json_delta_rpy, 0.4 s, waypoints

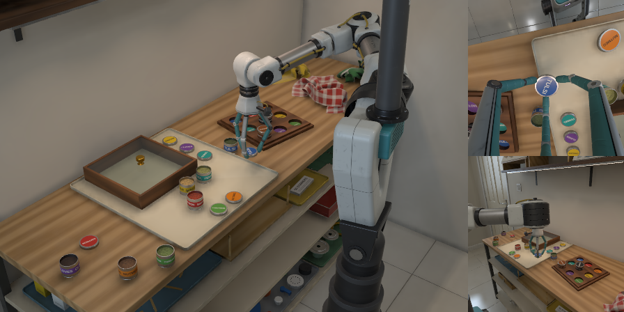R 471 -314 66, -3 1 -100, 78 63 -2, 47, tips 0 -29 199, 27 15 199, -26 15 199. Base. Camera -211 1107 1047, 39 -75 -54, -89 -46 0

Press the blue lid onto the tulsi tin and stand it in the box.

{"arm": {"position": {"x": 129.6, "y": -74.6, "z": -1.3}, "rotation": {"roll": 2.0, "pitch": 3.3, "yaw": -0.1}, "grip": 0.18, "thumb": {"thumb_x": 0.0, "thumb_y": 14.2, "thumb_z": -3.4}, "index": {"index_x": -20.6, "index_y": -11.4, "index_z": -5.9}, "middle": {"middle_x": 19.6, "middle_y": -11.3, "middle_z": -6.1}}, "base": {"forward": 0.1, "left": 0.0, "turn_left": 0.0}}
